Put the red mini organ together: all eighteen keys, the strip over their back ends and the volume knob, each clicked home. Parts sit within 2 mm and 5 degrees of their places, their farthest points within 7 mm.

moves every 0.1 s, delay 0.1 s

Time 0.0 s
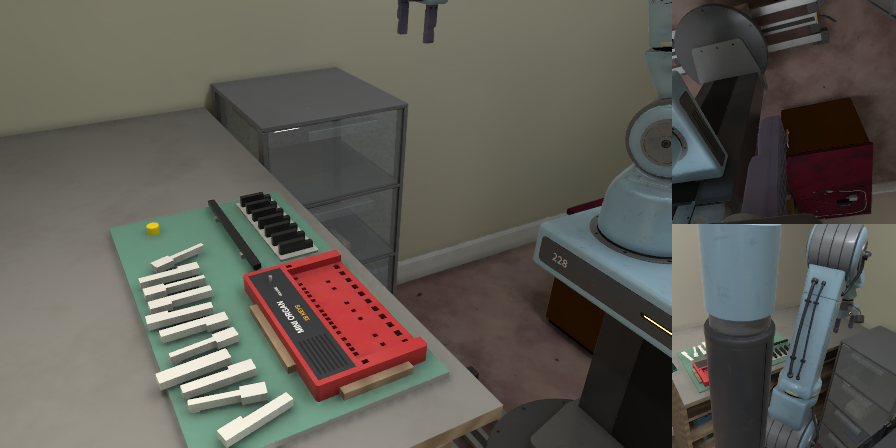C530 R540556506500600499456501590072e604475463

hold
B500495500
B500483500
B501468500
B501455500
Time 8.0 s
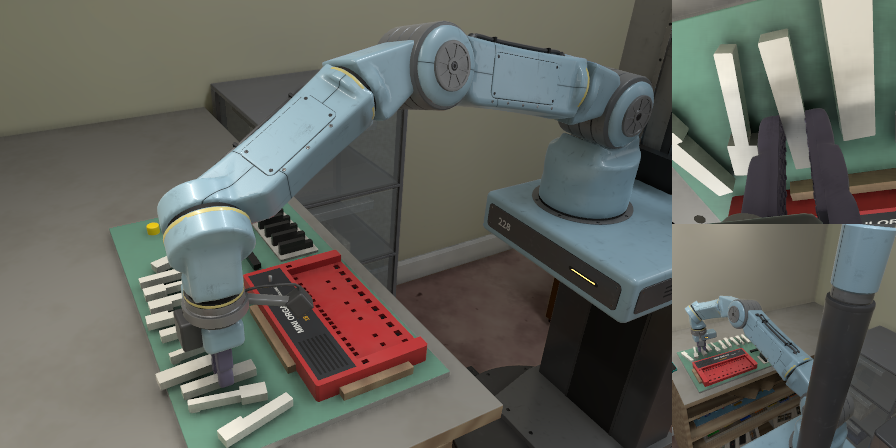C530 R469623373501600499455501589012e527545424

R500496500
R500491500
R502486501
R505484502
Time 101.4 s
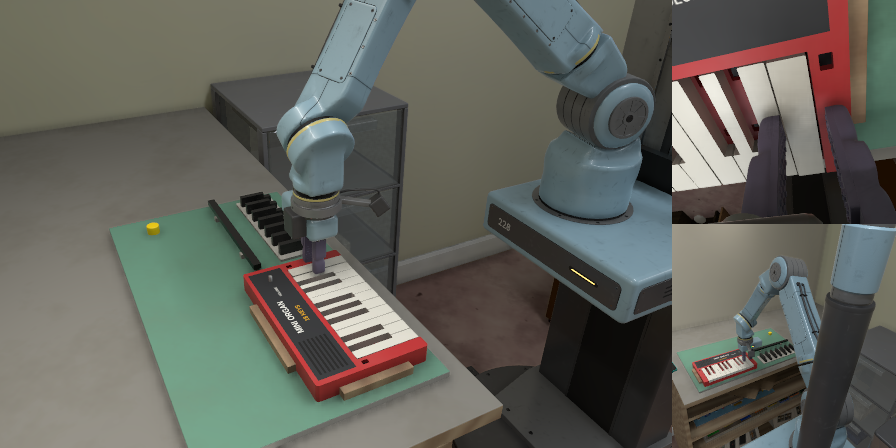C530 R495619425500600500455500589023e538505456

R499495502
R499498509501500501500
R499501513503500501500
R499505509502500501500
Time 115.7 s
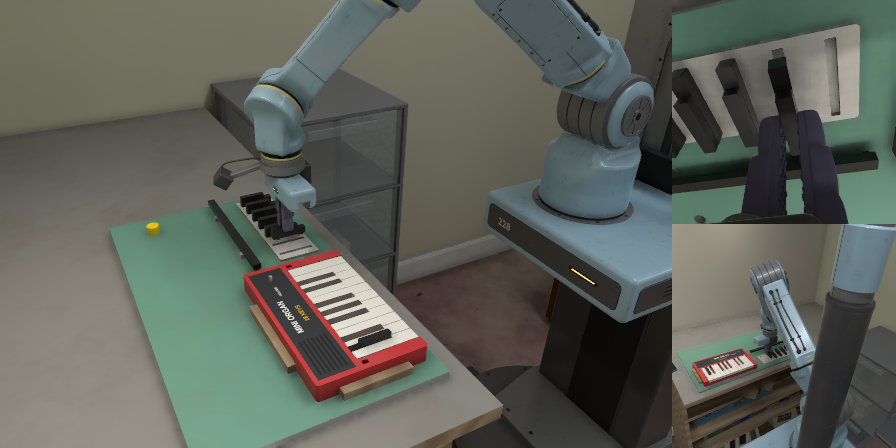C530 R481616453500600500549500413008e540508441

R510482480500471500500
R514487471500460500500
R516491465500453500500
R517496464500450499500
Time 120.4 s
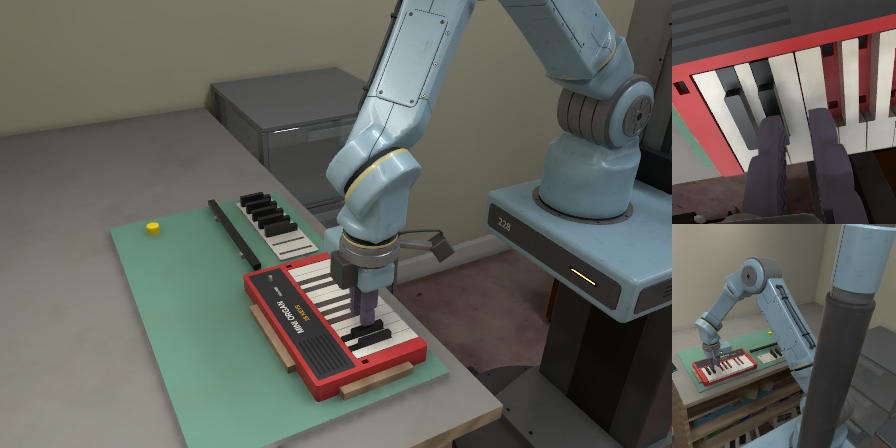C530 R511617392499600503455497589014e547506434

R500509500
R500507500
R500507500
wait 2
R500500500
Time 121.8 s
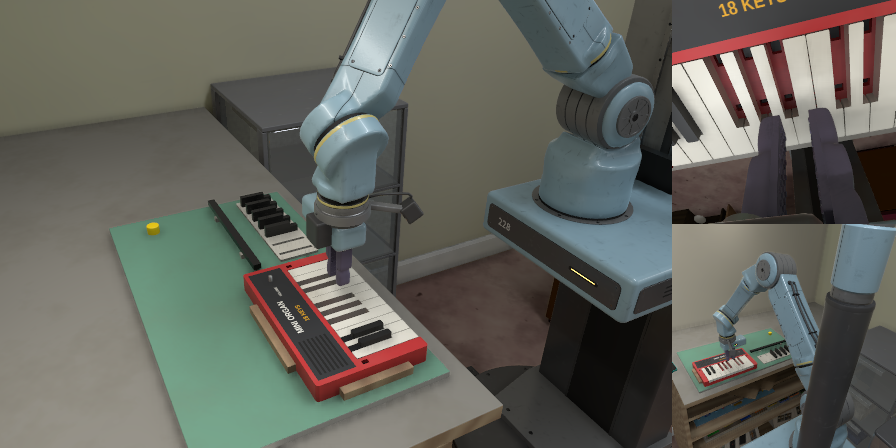C530 R501612412500600502455498589014e543502449

R477500548
R478500547
R477500547499500500500
R477500547
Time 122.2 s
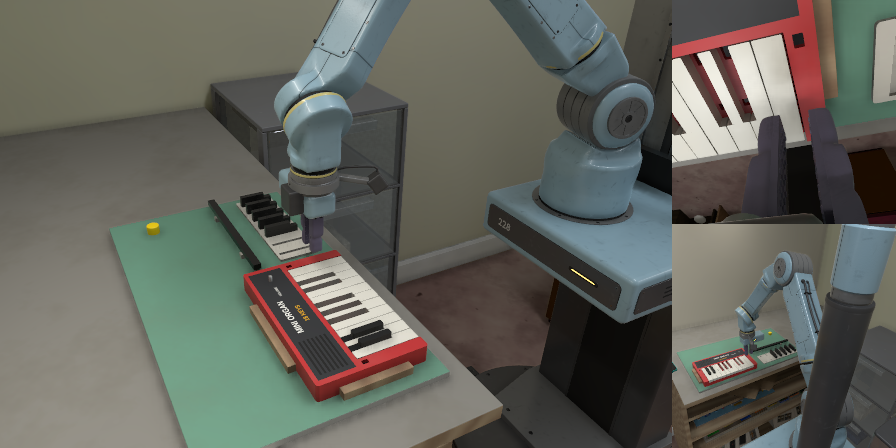C530 R491612433500600501455499589014e540502462

R478500546
R479500545500500499500
R480502541
R484508532
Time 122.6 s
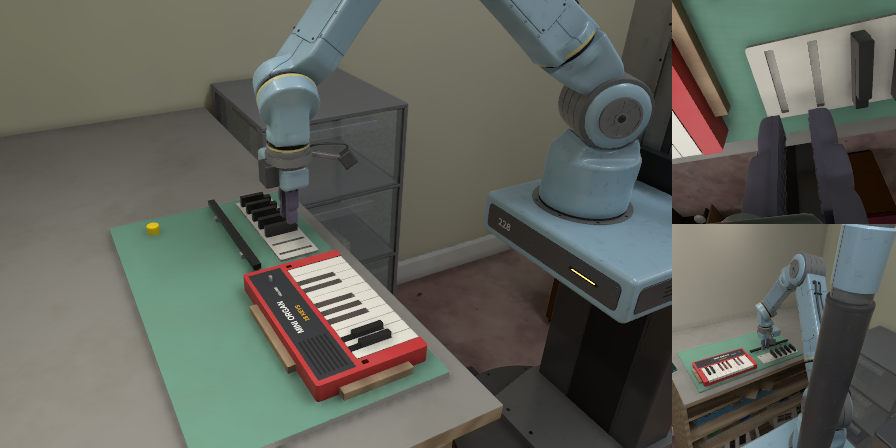C530 R482612452501600500455500589014e536504474

R489512523
R494513513
R497510506
R499506501
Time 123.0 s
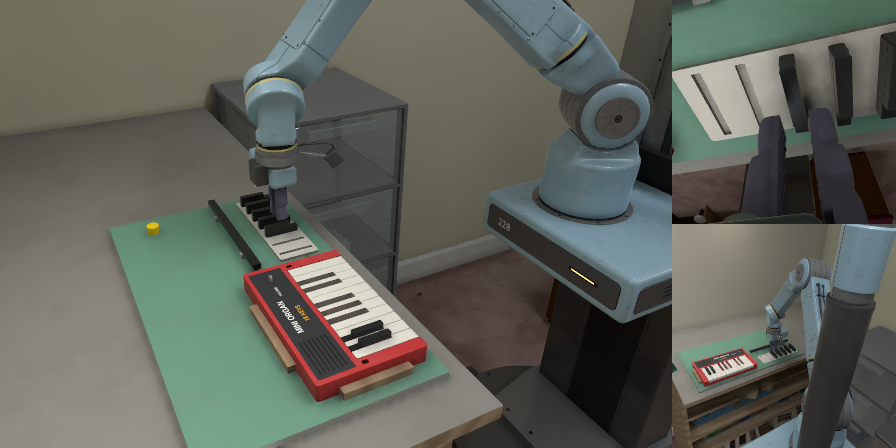C530 R479617459501600500455500589014e533507477

R500502500
R500500499499500500500
hold
R500500500
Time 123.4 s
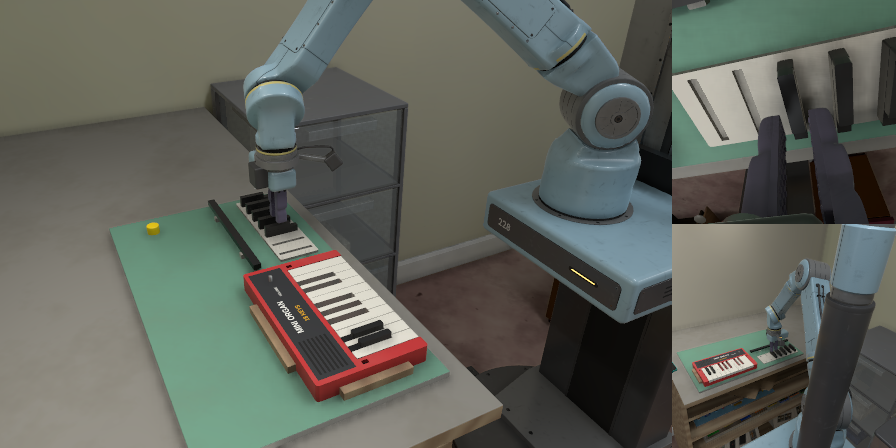C530 R479618459501600499455501589014e532508478

R500501500
R500504500
R500507500
R499508500
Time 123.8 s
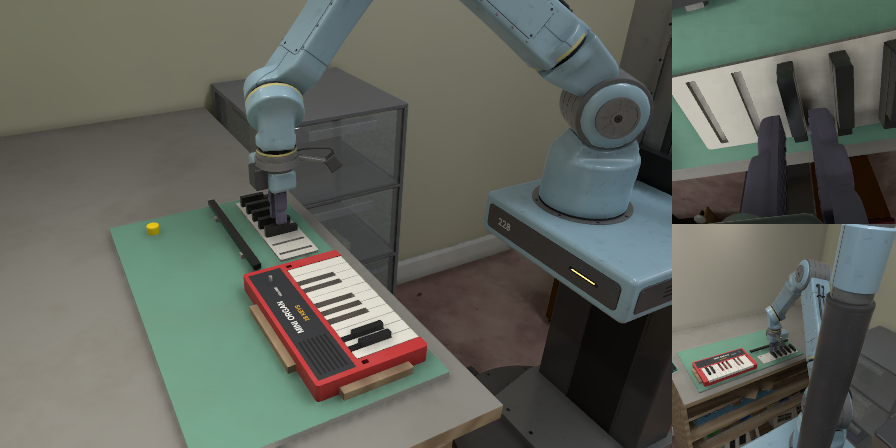C530 R479619459501600499455501589014e532509478

R499506501
hold
R500501501
hold
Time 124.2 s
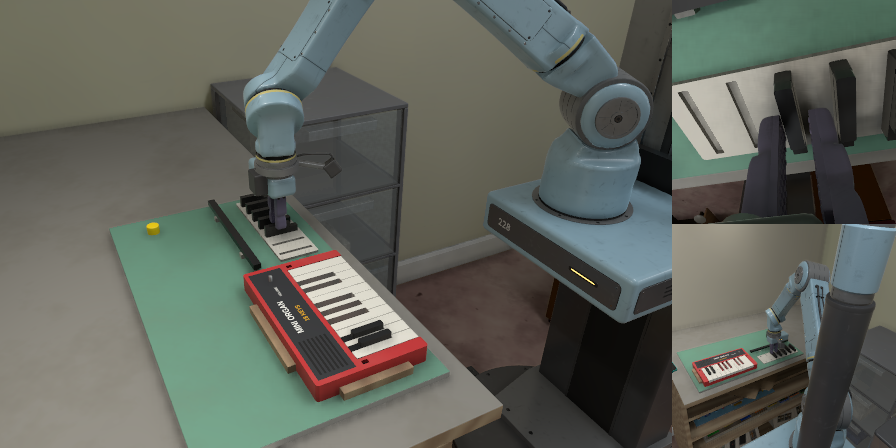C530 R478621459501600499455501589014e531510478

R500500500500500500486
hold
hold
hold
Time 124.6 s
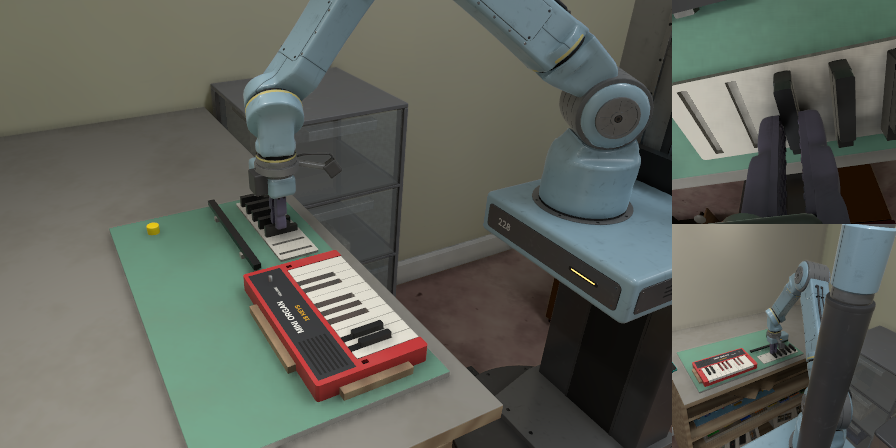C530 R478621459501600499455501589008e531510478

hold
hold
R500496500
R500492500500501500500
R501487498500503500500
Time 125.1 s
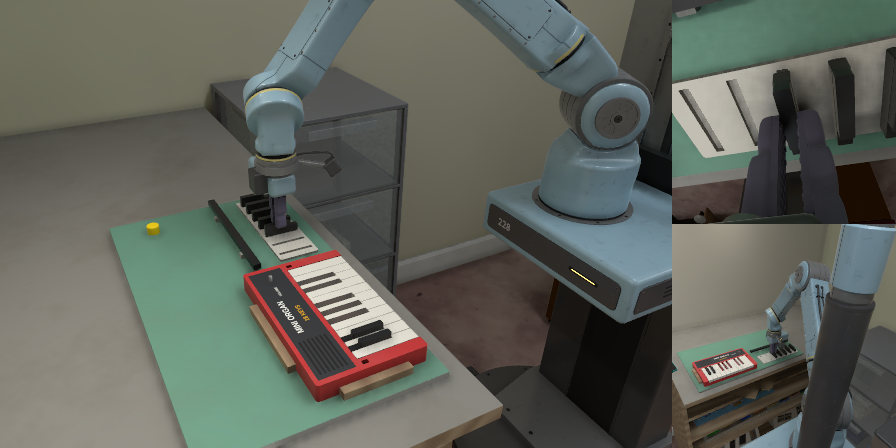C530 R478619459501600499455501589008e532509478

R502483495500507500500
R506482487500519500500
R510483479500532500500e513486481
R513486471500543500500
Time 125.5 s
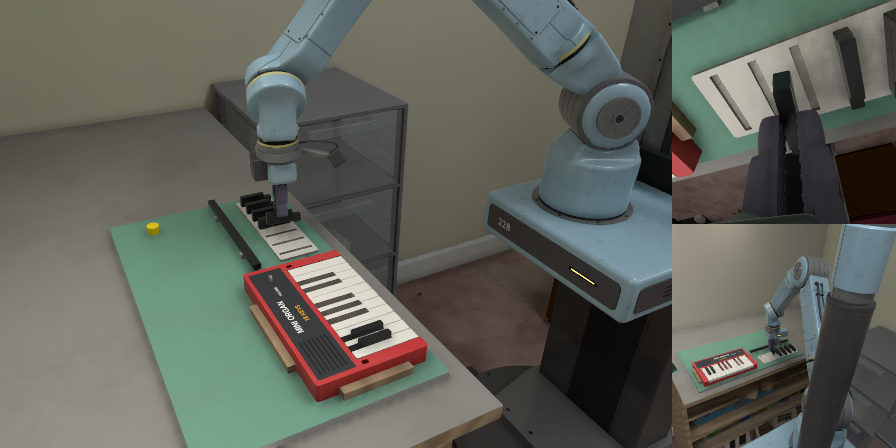C530 R481612454500600499482501598008e536503473

R515491469500548500500
R515495466500550500500
R515498466500551500500
R516500466499552500500
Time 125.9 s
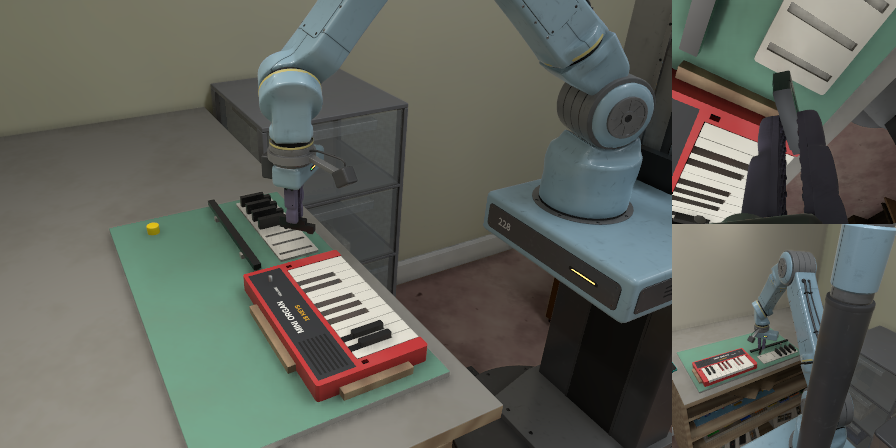C530 R487609439500600500553500585008e542500457

R516500466499552500500
R516500466500554500500
R516500465500553499500
R516500466499552500500
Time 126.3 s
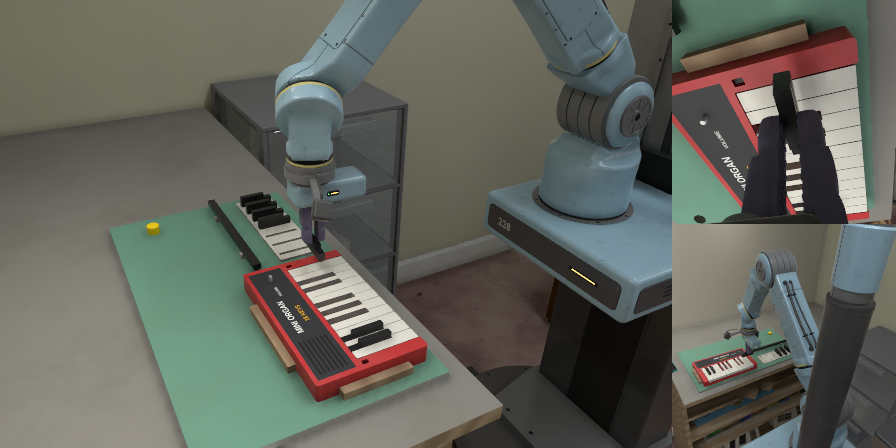C530 R494610424500600500598500522008e550500440

R516500466499553500500
R517501465500553500500e521505466
R516501466500552500500
R515501468500550500500
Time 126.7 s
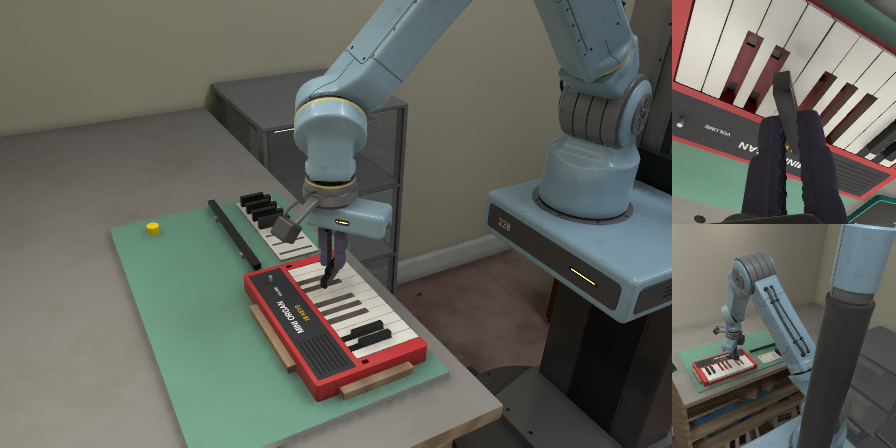C530 R501610410500600500584500445008e559502425

R513505472499542500500
R510511479500532500500
R505513489500519500500
R502512494500509500500
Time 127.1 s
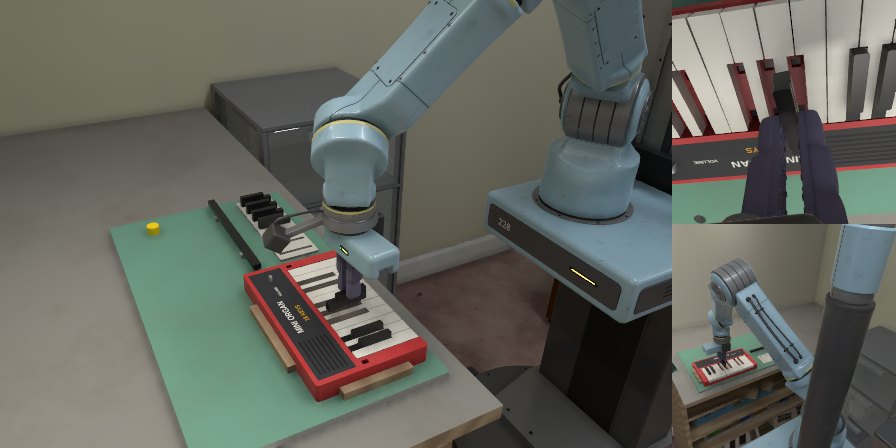C530 R505613401500600500550500413008e564506416

R501507498
R501502500500501500500
hold
R500500500
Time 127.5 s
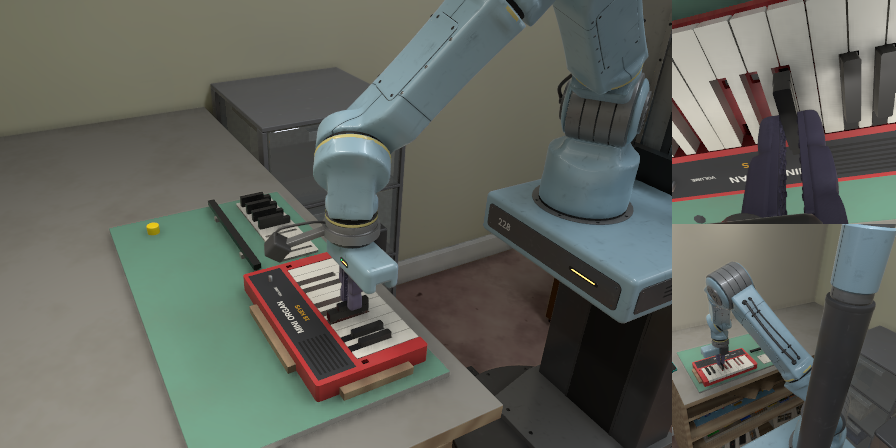C530 R506615400500600500545500411008e564508413

hold
R500501500499500500500
R500502500
R500505500
R500507500
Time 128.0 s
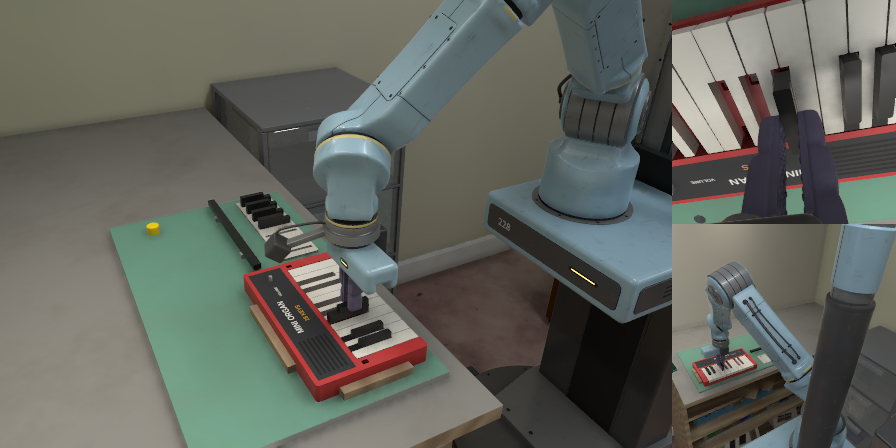C530 R506616400500600499545499411008e564508413

R500507501500500499500
R500505500
R499502500
hold
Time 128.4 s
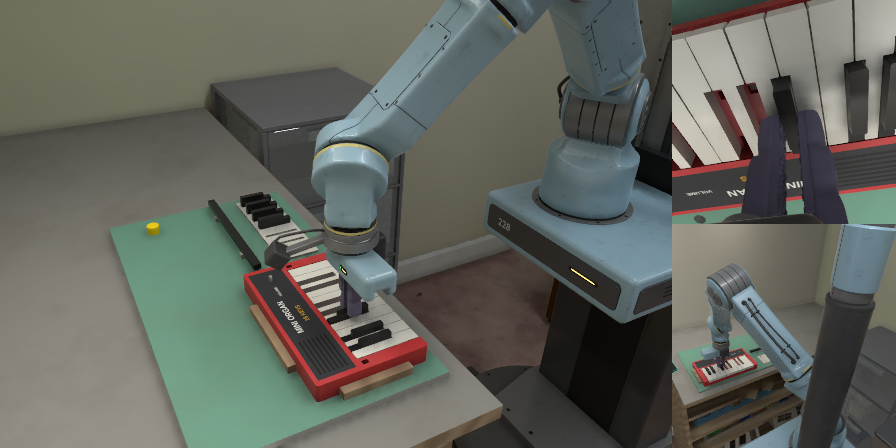C530 R506618400501600499545499411008e563509413

hold
hold
R500500500500500500510
R500500500500500500506
hold
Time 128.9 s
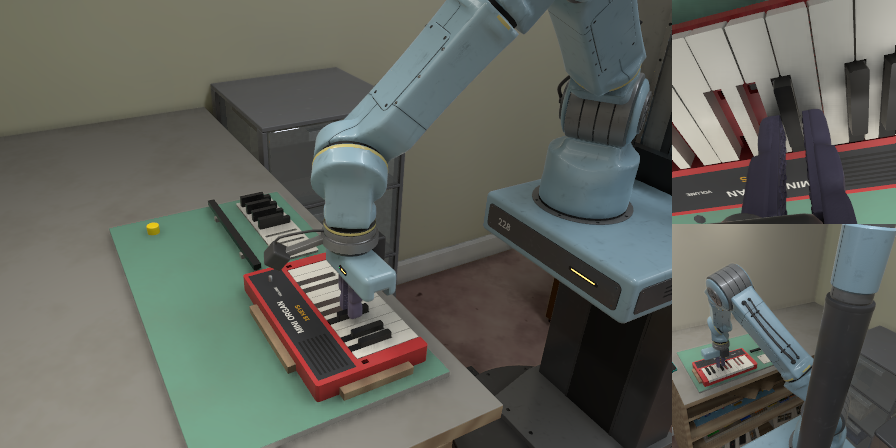C530 R506618400501600499545499411018e563510413

hold
R500499500
R500496500
R500493500
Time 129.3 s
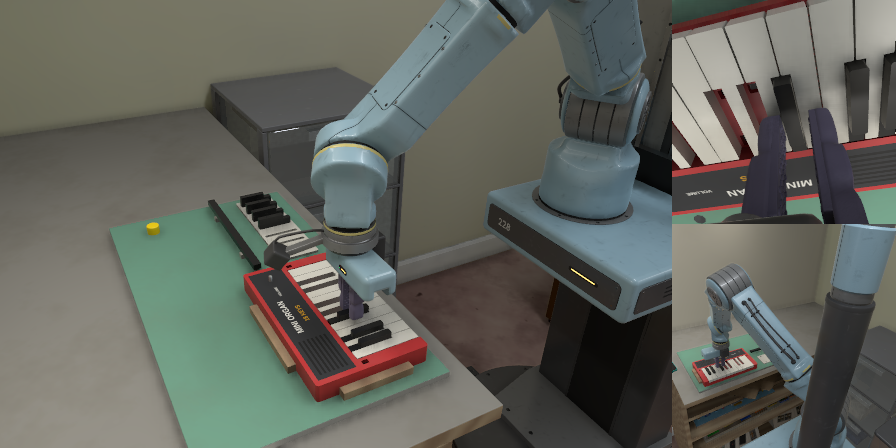C530 R506618400501600499545499411014e563509413

R500493500
R501496498
R504499495498500499500
R505502493
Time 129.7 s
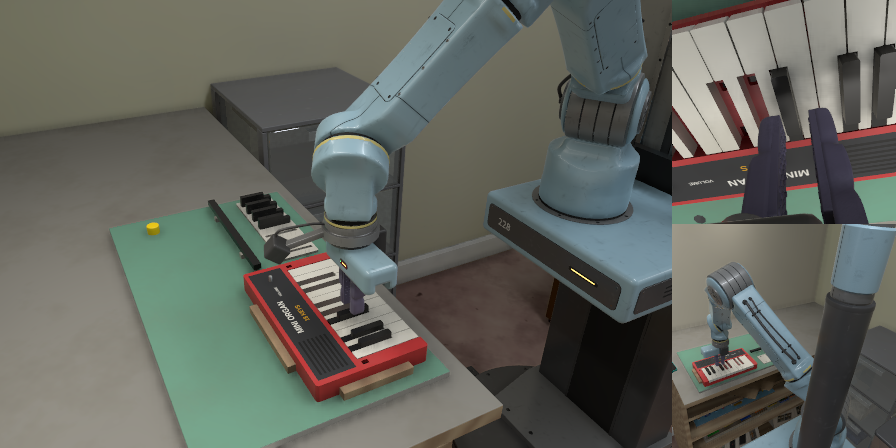C530 R506616399502600498545498411014e564508413

R502506497
R500509499499500500500
R499509501
R500508500
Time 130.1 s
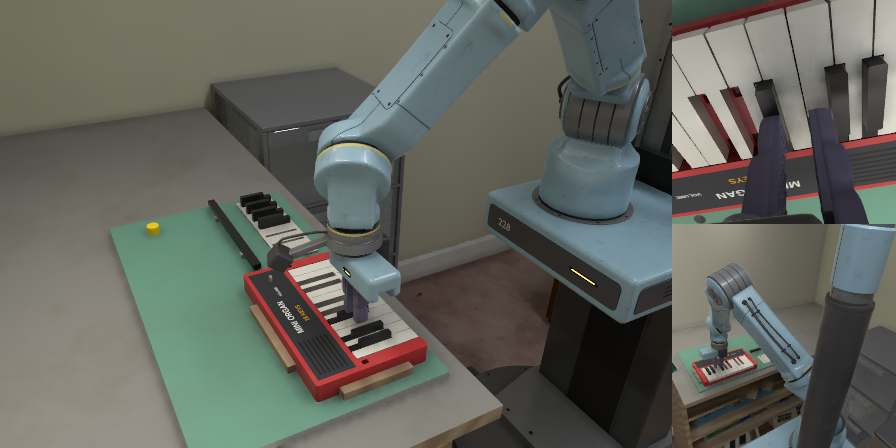C530 R507618398502600496545496411014e563509413

hold
hold
R500500500
R500493501
R497486507
